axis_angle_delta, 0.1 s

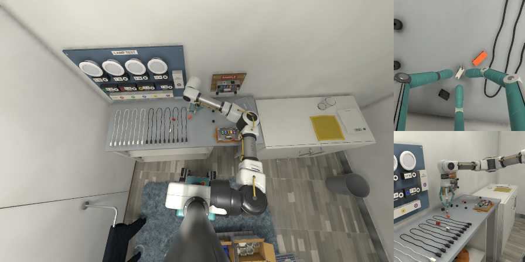R 631 79 71, -1 -1 -100, 23 97 -1, 25, tips 0 -19 199, 17 9 200, -16 9 200. Base. Camera 109 10 1041, 34 3 -94, 10 -99 0

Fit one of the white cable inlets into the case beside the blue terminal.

position: 0.6 0.8 -0.4; rotation: 0.14 -0.40 0.91 1.8; gripper: 2.5; thumb: 0.0 0.0 0.0; index: 0.0 0.0 0.0; middle: 0.0 0.0 0.0
base: 0.0 0.0 0.0
